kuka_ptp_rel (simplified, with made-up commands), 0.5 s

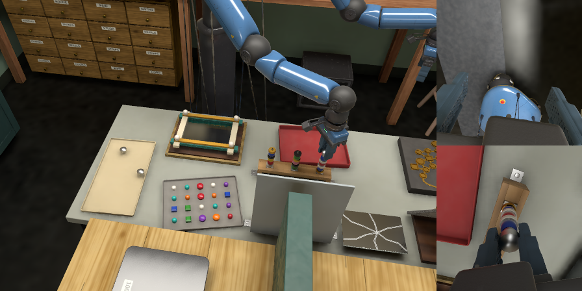R joints -14 43 51 -1 -94 -64, 664 -80 153, 0 0 -100, 98 -20 0, 24. L joints 35 36 66 1 -102 0, 547 528 170, 0 0 -100, 57 -82 0, 94. Torso joints 826. Base. Camera 1187 -816 1078, -58 36 -73, 53 85 0

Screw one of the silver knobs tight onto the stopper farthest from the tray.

R: PTP_REL {A1 0.08, A2 0.30, A3 -0.46, A4 0.24, A5 -0.11, A6 59.60}
R: GRIP(13.6)
